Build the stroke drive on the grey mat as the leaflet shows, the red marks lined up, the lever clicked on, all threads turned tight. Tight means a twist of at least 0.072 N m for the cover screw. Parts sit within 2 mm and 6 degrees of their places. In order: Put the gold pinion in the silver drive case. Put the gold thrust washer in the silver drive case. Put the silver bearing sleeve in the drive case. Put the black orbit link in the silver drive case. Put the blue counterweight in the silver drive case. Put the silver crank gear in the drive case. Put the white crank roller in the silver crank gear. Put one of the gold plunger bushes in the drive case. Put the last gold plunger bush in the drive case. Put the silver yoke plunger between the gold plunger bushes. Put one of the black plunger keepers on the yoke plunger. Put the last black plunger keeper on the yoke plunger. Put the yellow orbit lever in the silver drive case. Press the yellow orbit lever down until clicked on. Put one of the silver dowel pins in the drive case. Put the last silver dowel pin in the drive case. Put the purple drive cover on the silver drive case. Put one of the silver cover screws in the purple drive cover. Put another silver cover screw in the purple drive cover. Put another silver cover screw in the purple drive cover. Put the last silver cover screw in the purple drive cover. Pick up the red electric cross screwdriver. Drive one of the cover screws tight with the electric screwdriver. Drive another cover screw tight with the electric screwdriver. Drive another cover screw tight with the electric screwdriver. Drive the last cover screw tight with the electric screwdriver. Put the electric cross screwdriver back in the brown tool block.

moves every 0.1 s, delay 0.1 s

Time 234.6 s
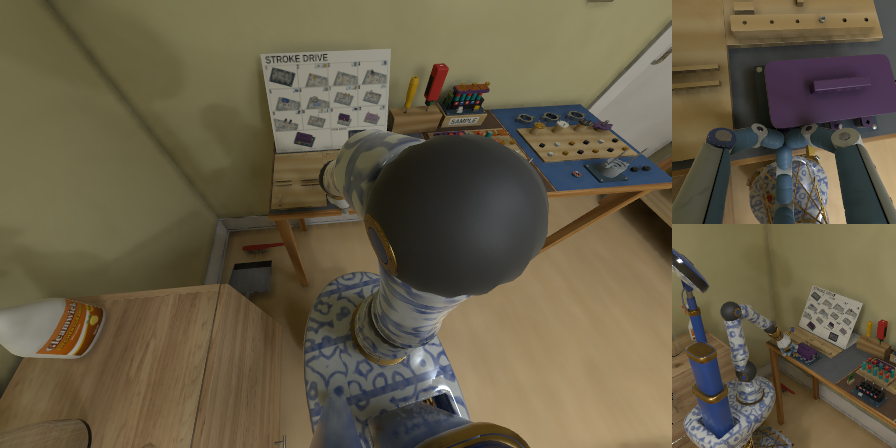C557 R503633365510585552588517455003t500491633i508505633m492505633e513526273 E486557

Rt500498500i501501500m499501500
Rt500497500i502501500m498501500
Rt500497500i503502500m497502500
hold
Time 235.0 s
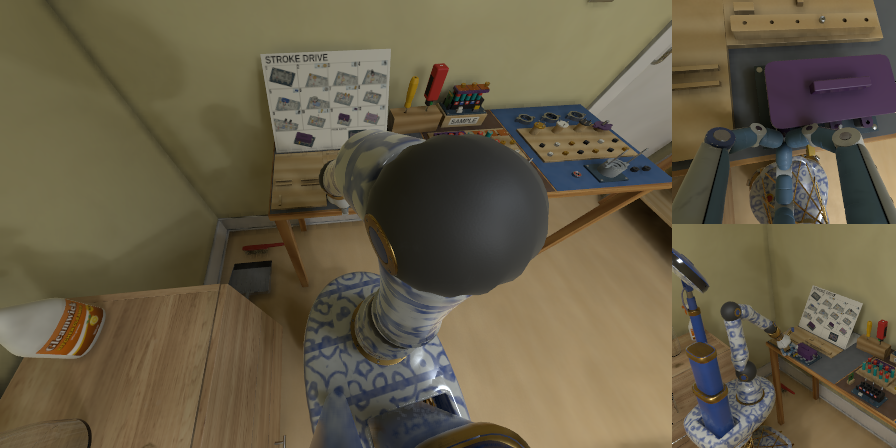C557 R503633365510585552588517455006t500489633i509506633m491505632e513526273 E486557

hold
hold
R500498499e495501495
R499496497
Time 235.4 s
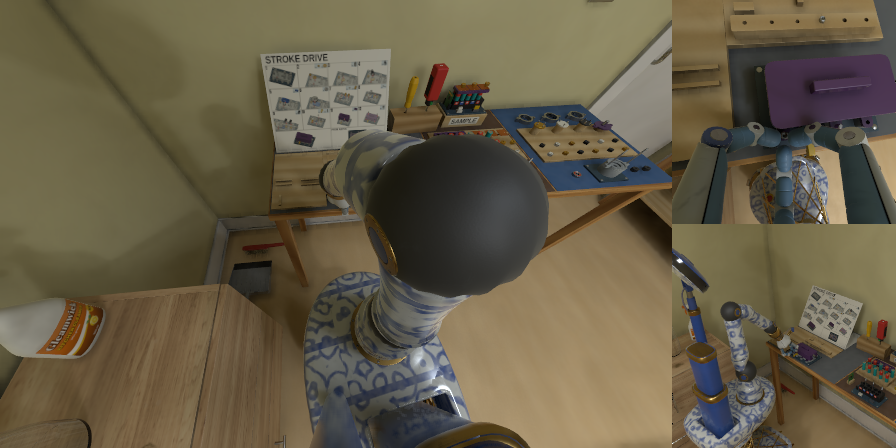C557 R503633365510585552588517455010t500487633i511507633m489507633e513526273 E486557

R499494496i500499499
R500494497
R500496498
hold
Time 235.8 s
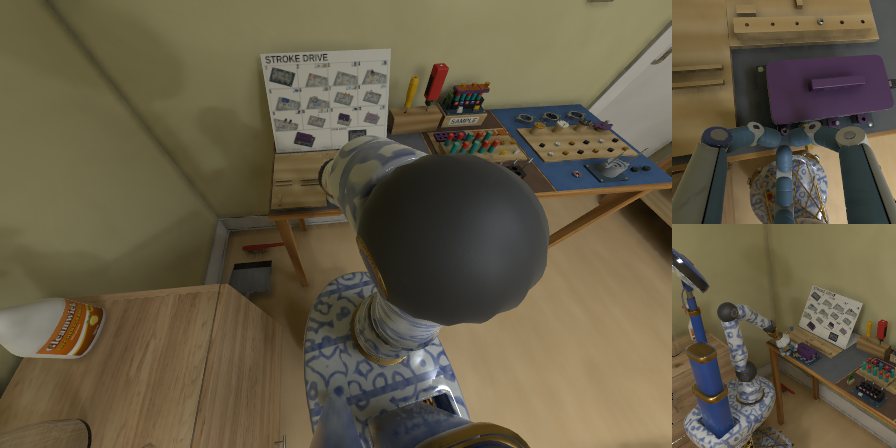C557 R503630363510585552587517455010t500487633i511506633m488507633e512526269 E486557

hold
hold
R500488500e496502489
R501476502t500497500i502502500m498501500e497502483
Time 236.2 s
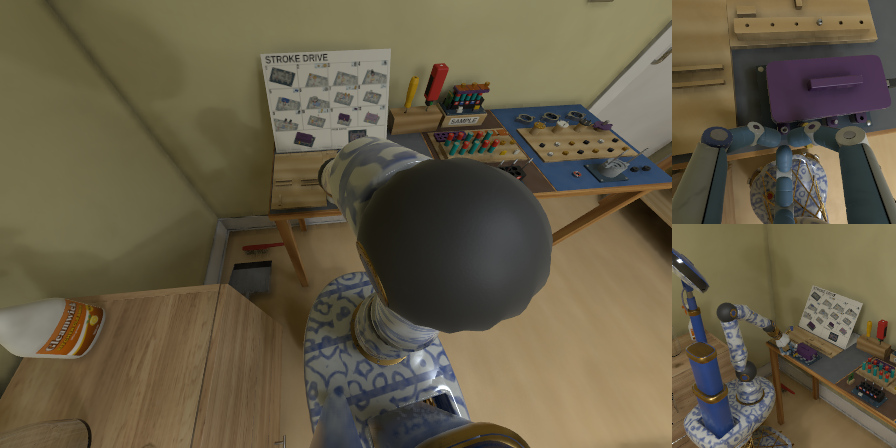C557 R503630363510585551587517455010t500487633i511506632m488507633e512526269 E486557

R505470513498499501500e508499497
R511471528494497501500m498501500
R517482544490494502500
R522493556487491503500
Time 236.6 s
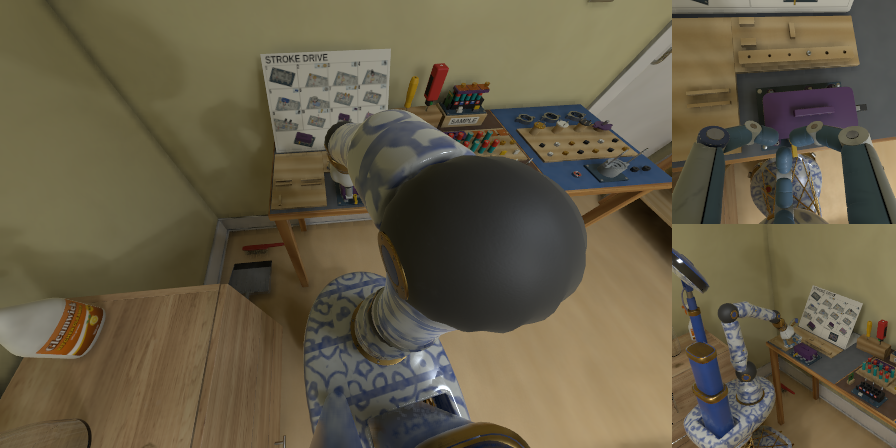C557 R506617372507588546589515457015t500484633i513508632m487508633e515526269 E486557

R525499561486490505500
R525502559486490505500
R520512549489492504500
R515522537492494504500
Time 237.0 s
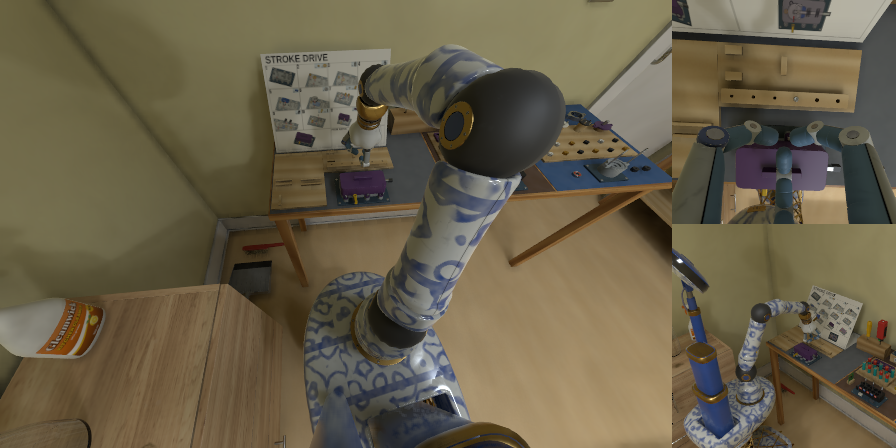C557 R514617394497596528593513466016t500484633i513508632m486508633e534530302 E486557

R507524520496496503500
R503522508499498501500
R500512502500499500500
hold
